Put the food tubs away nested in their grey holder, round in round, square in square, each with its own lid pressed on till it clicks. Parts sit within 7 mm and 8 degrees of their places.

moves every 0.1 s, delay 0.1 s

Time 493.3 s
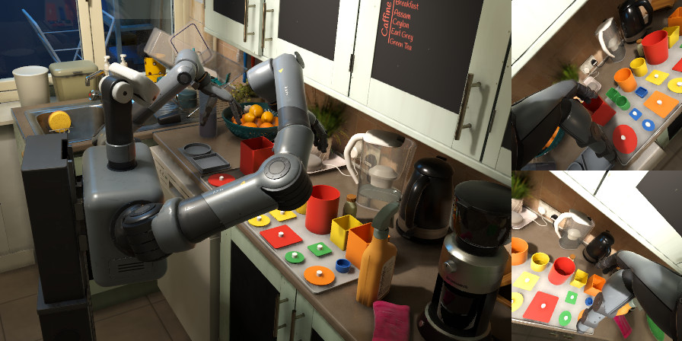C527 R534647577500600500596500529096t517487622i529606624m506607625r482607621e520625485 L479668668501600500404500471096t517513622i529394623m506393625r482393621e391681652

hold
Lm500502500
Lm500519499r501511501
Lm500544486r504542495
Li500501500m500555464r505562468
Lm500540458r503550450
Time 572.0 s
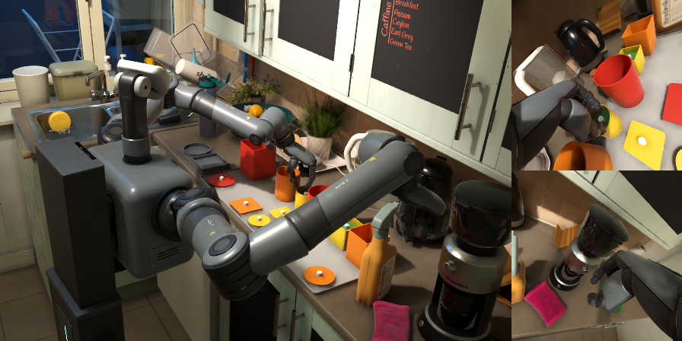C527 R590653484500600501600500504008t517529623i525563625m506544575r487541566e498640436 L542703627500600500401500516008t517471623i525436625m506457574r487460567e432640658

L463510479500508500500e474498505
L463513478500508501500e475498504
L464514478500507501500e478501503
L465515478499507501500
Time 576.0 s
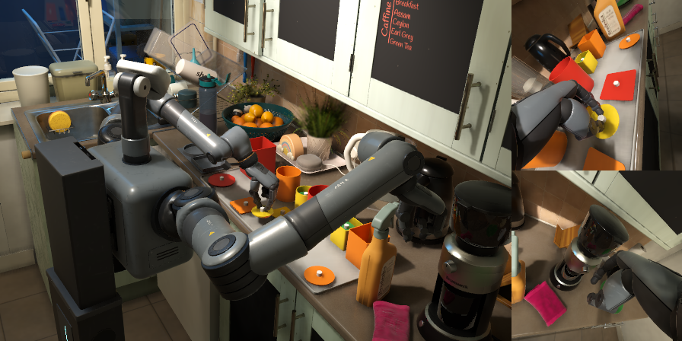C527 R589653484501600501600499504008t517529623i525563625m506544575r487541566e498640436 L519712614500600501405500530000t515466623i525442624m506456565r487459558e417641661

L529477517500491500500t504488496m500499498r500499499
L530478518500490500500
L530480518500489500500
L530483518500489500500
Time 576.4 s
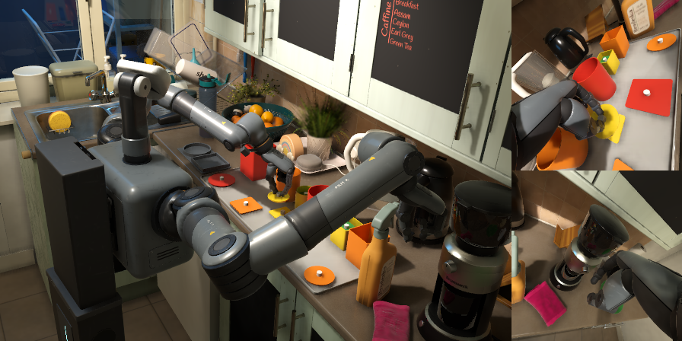C527 R590653484501600501600499504008t517529623i525563625m506544575r487541566e498640436 L532702621500600500401500516000t515466623i525442624m506455563r487458557e424639659

L530489518500490500500e521496495
L530493518501490499500e522497494
L529497518501490499500
L526501516500491500500
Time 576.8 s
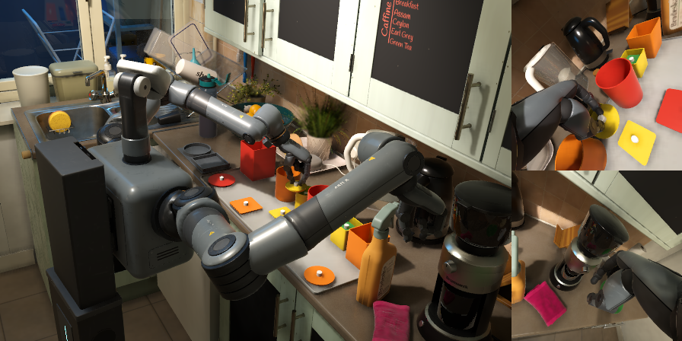C527 R590653484501600501600499504008t517529623i525563625m506544575r487541566e498640436 L545699628500600500400500500000t515466623i525442624m506455563r487458557e434638657

L519503512500493500500
L512504508501495499500
L505504504
L501504501
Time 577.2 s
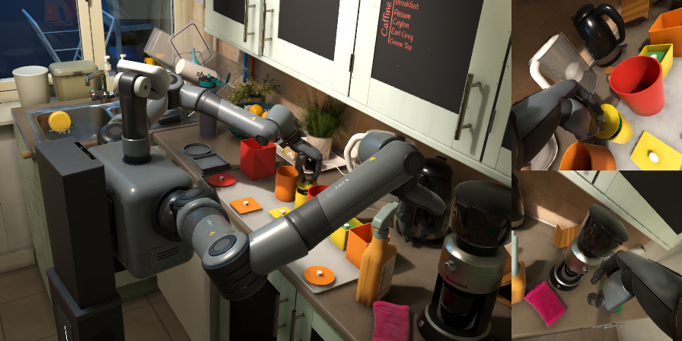C527 R590653484501600501600499504008t517529623i525563625m506544575r487541566e498640436 L551700632500600500400500493000t515466623i525442624m506455563r487458557e439640655

L500503500
L500502500
hold
L499501500
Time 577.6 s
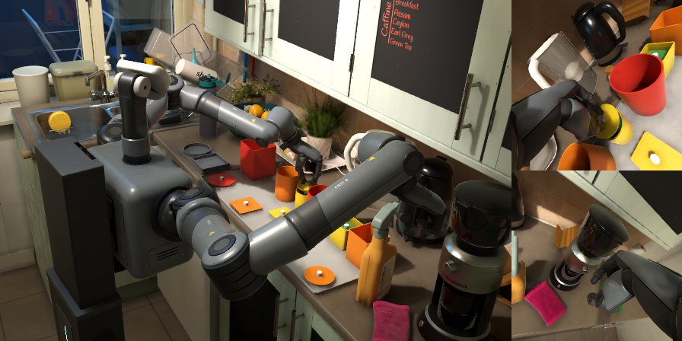C527 R590653484501600501600499504008t517529623i525563625m506544575r487541566e498640436 L551702632500600500400500493000t515466623i525442624m506455563r487458557e439641655

hold
hold
hold
L500503499
L499507499
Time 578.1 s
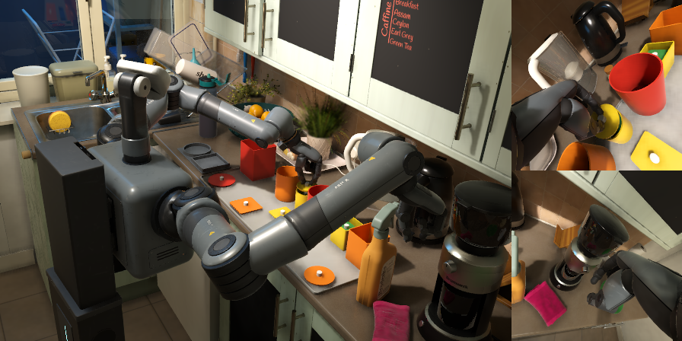C527 R590653484501600501600499504008t517529623i525563625m506544575r487541566e498640436 L551702632500600501400500493000t515466623i525442624m506455563r487458557e439641656

L498510499t505488497i499512496r500499499
L499509500
L500510500
L500511500
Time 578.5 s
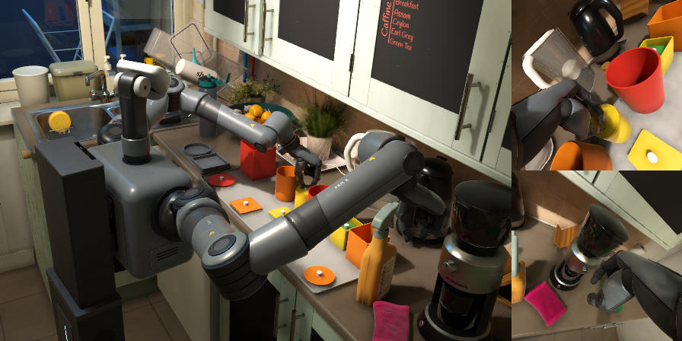C527 R589653484501600501600499504008t517529623i525563625m506544575r487541566e498640436 L551705632501600501400501493001t516466623i524442625m506455563r486457556e440642656

L499515500e502503500
L500519501
L500520501t502487496
L500519501499500502500
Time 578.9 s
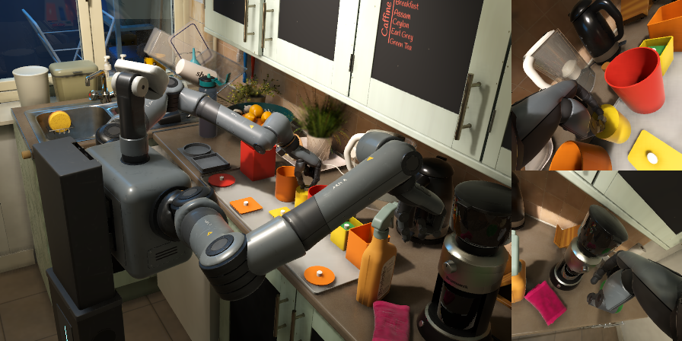C527 R589652483501600501600499504008t517529623i525563625m506544575r487541566e498640436 L551705632502600501400502493001t516466623i525442625m506455563r486457556e440642656

R504502502
L500519501
R503501502 L500518501
L500511501
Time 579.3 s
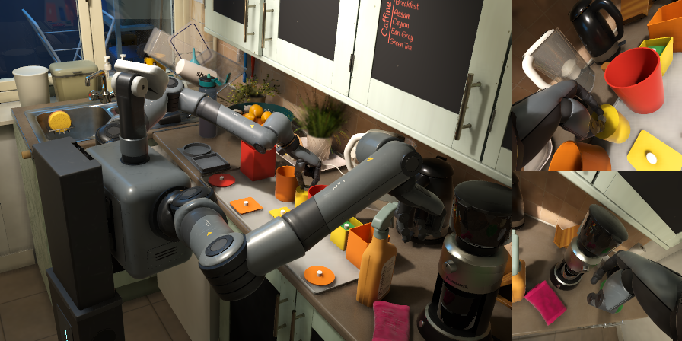C527 R589653483501600501600499504008t517529623i525563625m506544575r487541566e498640436 L551706631501600500400501493001t516466623i524442625m506455563r486457556e440642656

L500505501
L500502501
R502500502 L499499501
L499490501
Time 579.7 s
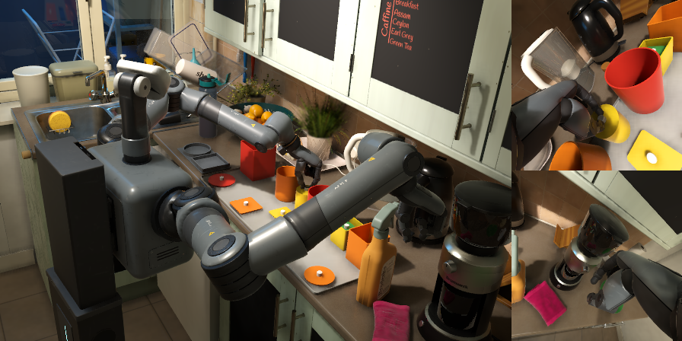C527 R590653484500600501600499504008t517529623i525563625m506544575r487541566e498640436 L551705632500600500400500493001t515466623i524442625m506455563r486457556e440642656

L500479501
L500470500
R499500499 L500466500e497483496
L499465502
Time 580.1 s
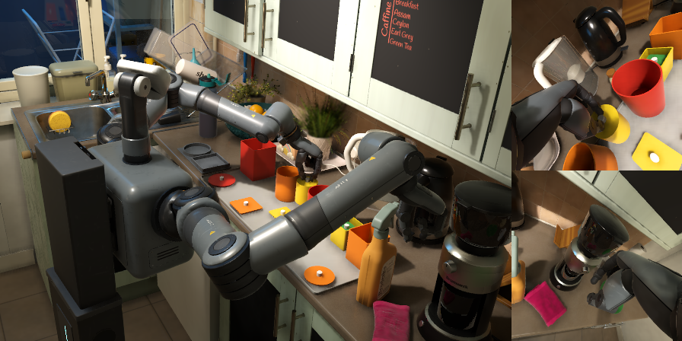C527 R590653484501600501600499504008t517529623i525563625m506544575r487541566e498640436 L551694632500600500400500493000t515466623i524442625m506455563r486457556e438637655

L497465504
L494467507
L492471511
L489477517
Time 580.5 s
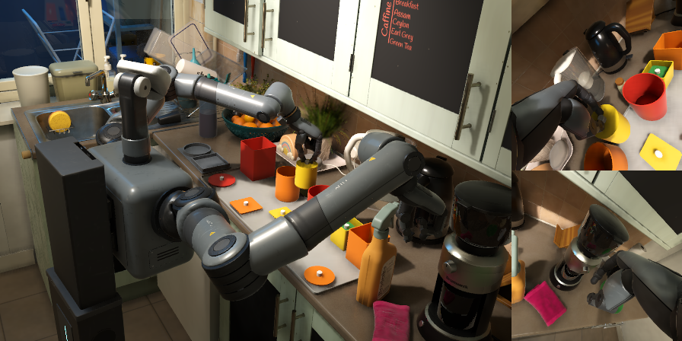C527 R590653484501600501600499504008t517529623i525563625m506544575r487541566e498640436 L549680635500600500400500493000t515466623i524442625m506455563r486457556e435632654

L487484520
L485490523
L483496524e482498504
L483501524
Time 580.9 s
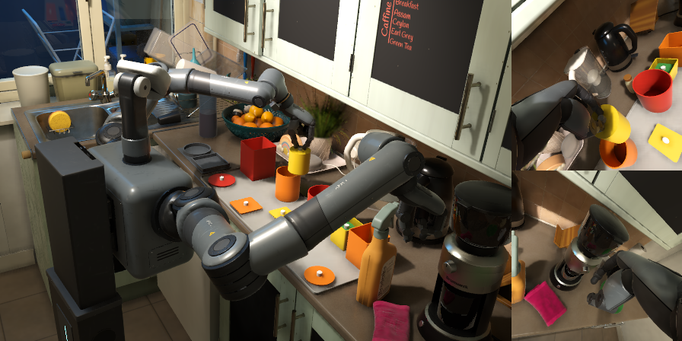C527 R590653484501600501600499504008t517529623i525563625m506544575r487541566e498640436 L542675645500600500400500493000t515466623i524442625m506455563r486457556e428631656

L485503522
L489506516
L493505510
L497504505
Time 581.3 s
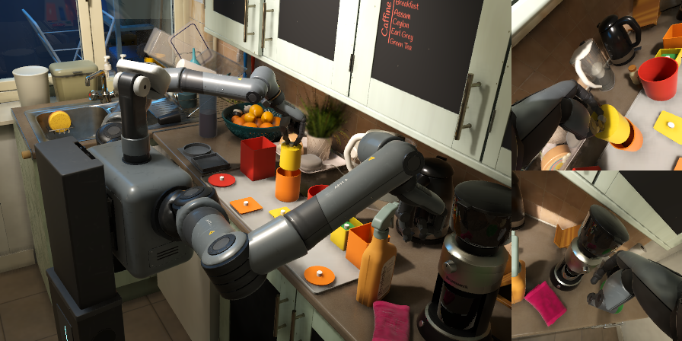C527 R590653484501600501600499504008t517529623i525563625m506544575r487541566e498640436 L538677652500600500400500493000t515466623i524442625m506455563r486457556e423632658

L499503501
L500503499
hold
L500501500
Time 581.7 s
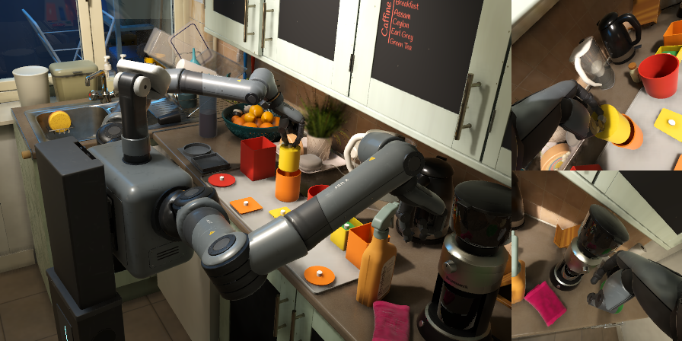C527 R590653484501600501600499504008t517529623i525563625m506544575r487541566e498640436 L537678653500600500400500493000t515466623i524442625m506455563r486457556e422633658

hold
hold
hold
L500503499
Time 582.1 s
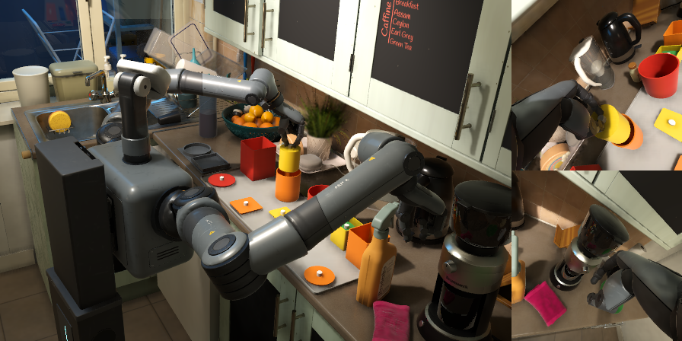C527 R590653484501600501600499504008t517529623i525563625m506544575r487541566e498640436 L537679653500600500400500493000t515466623i524442625m506455563r486457556e422633658

L500507498
L500511499
L500514500
L500521500
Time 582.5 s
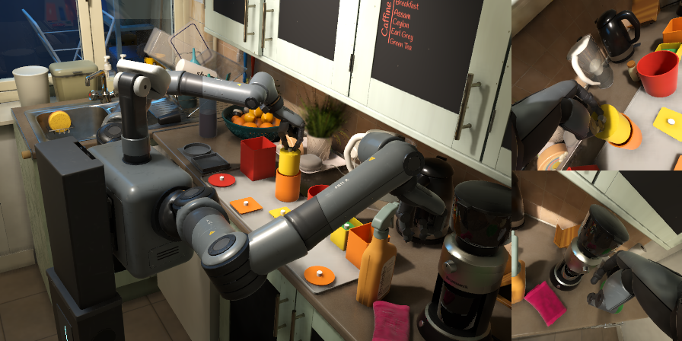C527 R590653484501600501600499504008t517529623i525563625m506544575r487541566e498640436 L538683652500600500400500493000t515466623i524442625m506455563r486457556e423635659

L499527500e500507502
L499531500e501508502
L499533500e501509502
L500530500
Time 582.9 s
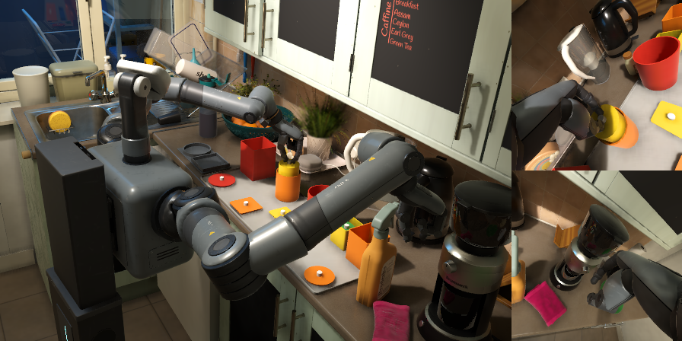C527 R590653484501600501600499504008t517529623i525563625m506544575r487541566e498640436 L537696652500600500400500493000t515466623i524442625m506455563r486457556e423638659

L500525500t505488496
L499518500
L499510500
hold
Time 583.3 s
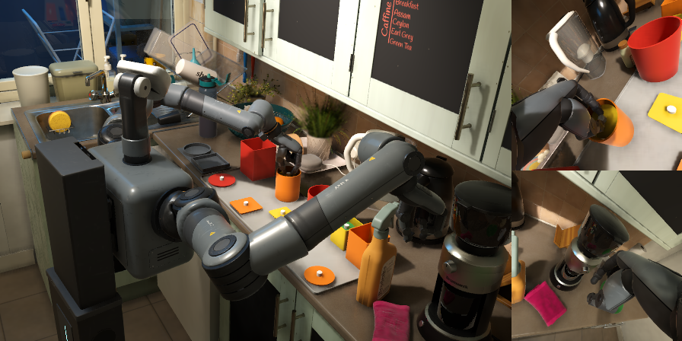C527 R590653484501600501600499504008t517529623i525563625m506544575r487541566e498641436 L537704653500600500400500493001t516466623i524442625m506455563r486457556e423642660

L500501500
hold
L500501500
Lt502491498i499509497
Lt501497499i500503499
L500500500t500501500i500499500
Lt500501500
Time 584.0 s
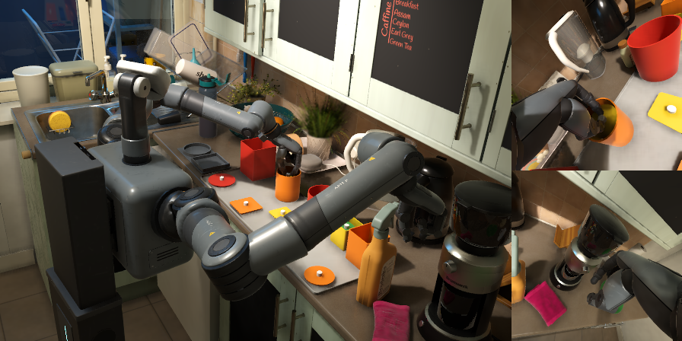C527 R590653484501600501600499504008t517529623i525563625m506544575r487541566e498641436 L537704653500600500400500493003t516467623i525441625m506455563r486457556e424642660

L500498500t500501500i500498500
L500492500t500502500i500497500
L500485500t500503500i500497500
L499482497t501502500m500501503r500501503
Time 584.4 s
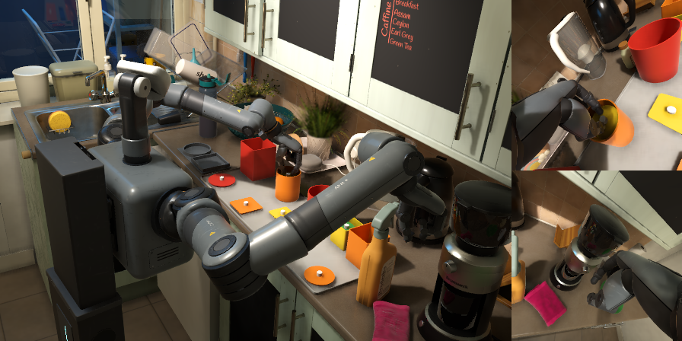C527 R590653484501600501600499504008t517529623i525563625m506544575r487541566e498641436 L538701653500600500400500493006t516469623i525438625m506455563r486457556e423641660

L499483494m500501507r500501505
L498488489i500499500m500502507r500501505
L498493484m500500506r500501505
L497500478t500501500m500499505r500501505
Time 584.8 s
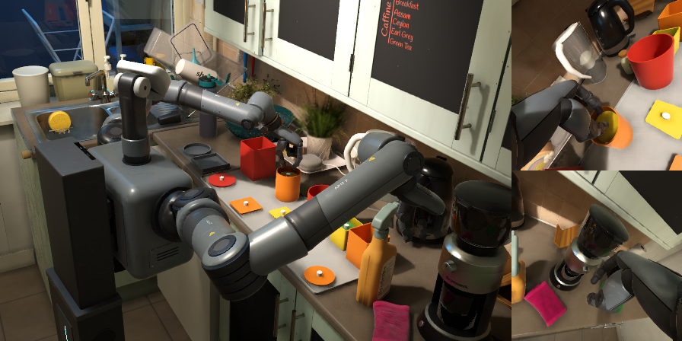C527 R590653484501600501600499504008t517529623i525563625m506544575r487541566e498641436 L537696648500600500400500493007t516470623i525437625m506457571r487458562e422639660

L496504473r500501504e500496499
L495509469r500501503
L496512469500500499500m500500501
L496517471
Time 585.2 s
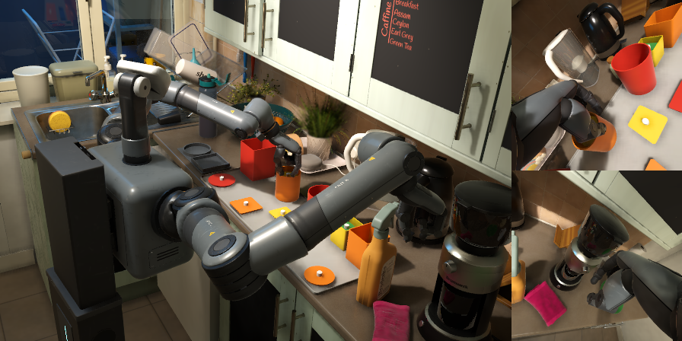C527 R590653484501600501600499504008t517529623i525563625m506544575r487541566e498640436 L535699635500600500400500493008t516471623i525437625m506456574r487460566e423638659

L496519475
L497521478
L498522481
L498522486
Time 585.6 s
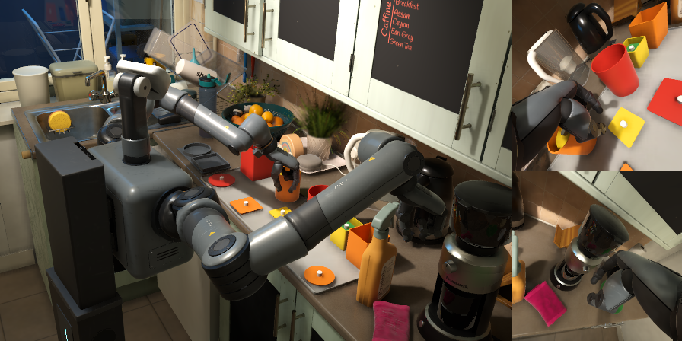C527 R590653484501600501600499504008t517529623i525563625m506544575r487541566e498640436 L533708625501600500400501493008t516471623i525437625m506456575r487460567e426643660

L498522489
L498520492e506508500
L499517495500500500500
L499510498
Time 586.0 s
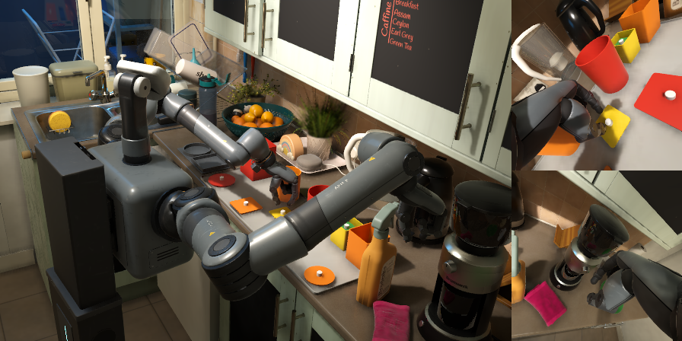C527 R590653484501600501600499504008t517529623i525563625m506544575r487541566e498641436 L532717622501600500400501493008t516471623i525437625m506456575r487460567e428647660

L500504500
hold
hold
L500500500
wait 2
L499506501
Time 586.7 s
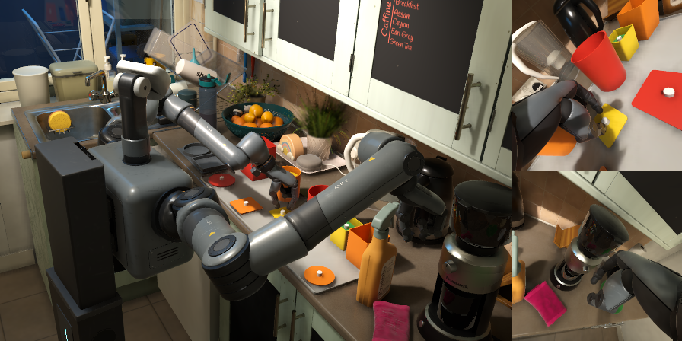C527 R590653484501600501600499504008t517529623i525563625m506544575r487541566e498641436 L532718621501600500400501493008t516471623i525437625m506456575r487460567e428647660

L499511501
L499511501
L500508501
L500504500
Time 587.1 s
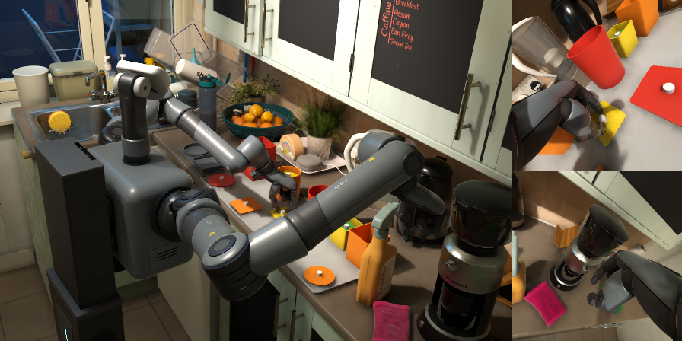C527 R590653484501600501600499504008t517529623i525563625m506544575r487541566e498640436 L532722622501600500400501493008t516471623i525437625m506456575r487460567e428650661

hold
L500503500
Lt501500500
Lt501498500i500502500
L500502500t501496500i500504500
L500501500
Lt500496500i499505500
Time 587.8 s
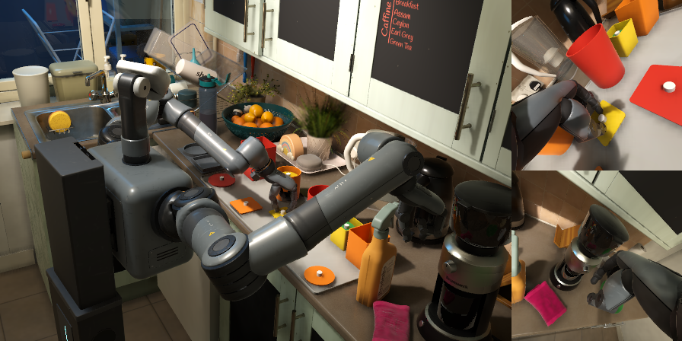C527 R589653484501600501600499504008t517529623i525563625m506544575r487541566e498641436 L532722622501600500400501493006t517470623i525439625m506456575r487460567e429650661

Lt500496500i499505500
Lt500498500i499506500
Lt501497499i500504498
Lt501492497i499508496m500500498r500500498
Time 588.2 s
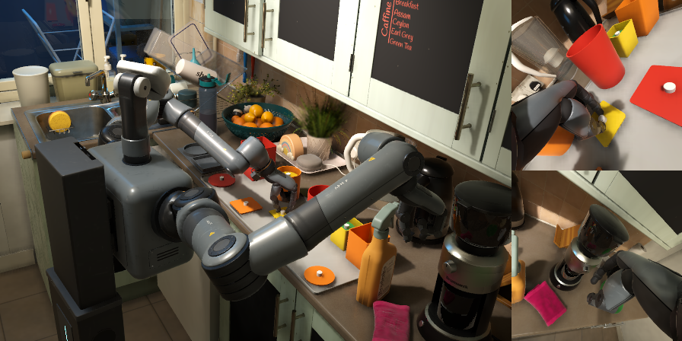C527 R590653484501600501600499504008t517529623i525563625m506544575r487541566e498641436 L533722622501600500400501493003t516468624i524442626m506456575r487460567e429650661

Lt502487496i499511495m500500497r500500497
Lt502487496i499512495m500500497r500500497
Lm500500497r500500497
L500499500m500500497r500500497
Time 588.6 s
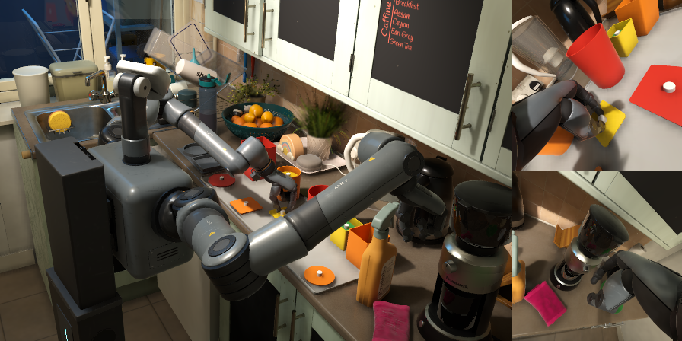C527 R590653484501600501600499504008t517529623i525563625m506544575r487541566e498641436 L532722622501600500400501493001t516467623i524442625m506456571r487460564e429650661

L500490500m500500497r500500497
L500478500m500500497r500500497
L500468500t502492498i499508497m500500497
L500462500t502496499i499505499m500500497r500499498e496476496
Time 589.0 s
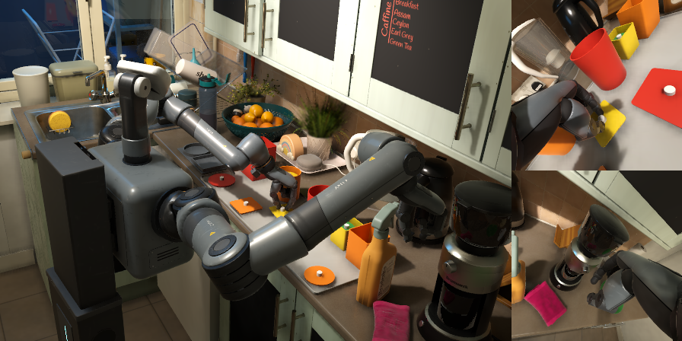C527 R590653484501600501600499504008t517529623i525563625m506544575r487541566e498641436 L532716622501600500400501493001t516467623i524443624m506456568r487460560e427646660

L502460499m500499498e498476495
L505460497r500498499
L508461494500500501500r500499500
L512463491
